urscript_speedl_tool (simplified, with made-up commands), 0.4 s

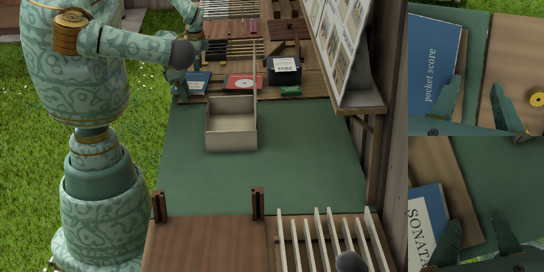R -126 922 1830, 25 97 -3, -15 0 -99, 40. L -86 921 2065, 0 100 1, 16 -1 99, 40. Base. Camera 1759, -3 51 86, 100 7 0

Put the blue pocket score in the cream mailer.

right: speedl(in_tool([0.022, -0.014, -0.082, 0.00, 0.00, 0.00]), a=5)
right: rq_move(163)
left: speedl(in_tool([0.000, -0.014, -0.085, 0.00, 0.00, 0.00]), a=5)
left: rq_move(163)
set_base([0.000, 0.000, 0.000])
